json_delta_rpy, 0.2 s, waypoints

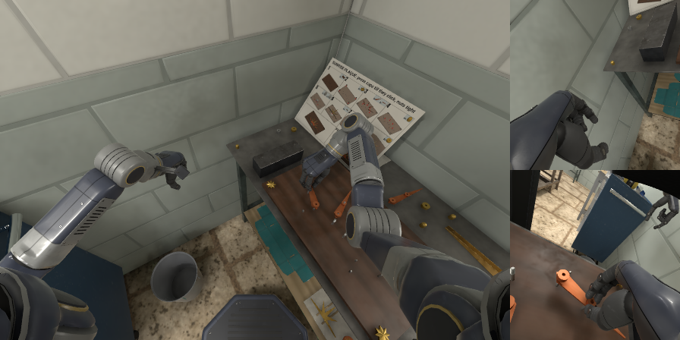R 503 -195 67, -11 4 -99, -36 93 8, 6, tips 16 35 124, 23 56 125, 6 56 125, -10 43 56, -22 41 51. L 471 228 153, 0 1 -100, -99 16 0, 21, tips 15 -22 124, 15 -72 125, 7 -43 74, -10 -40 66, -21 -39 60. Base. Head 0 53. Camera 108 1 679, 60 0 -80, 0 -100 0

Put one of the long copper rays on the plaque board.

{"right": {"position": {"x": 1.9, "y": 0.3, "z": -6.7}, "rotation": {"roll": 0.2, "pitch": 1.3, "yaw": 0.9}, "grip": 0.00, "thumb": {"thumb_x": 0.0, "thumb_y": 17.4, "thumb_z": -6.2}, "index": {"index_x": -2.0, "index_y": -10.2, "index_z": -4.2}, "middle": {"middle_x": -0.5, "middle_y": -9.6, "middle_z": -4.7}, "ring": {"ring_x": -0.2, "ring_y": 0.2, "ring_z": -0.2}, "little": {"little_x": 0.4, "little_y": 0.0, "little_z": 0.0}}, "left": {"position": {"x": 0.2, "y": 0.1, "z": -0.1}, "rotation": {"roll": 0.1, "pitch": 0.0, "yaw": 0.0}, "thumb": {"thumb_x": 0.1, "thumb_y": -0.8, "thumb_z": 0.0}, "index": {"index_x": -0.1, "index_y": 0.5, "index_z": 0.0}, "ring": {"ring_x": -0.1, "ring_y": -0.1, "ring_z": -0.4}, "little": {"little_x": -0.2, "little_y": -0.4, "little_z": -0.4}}, "base": {"forward": -0.2, "left": 0.0, "turn_left": 0.0}}
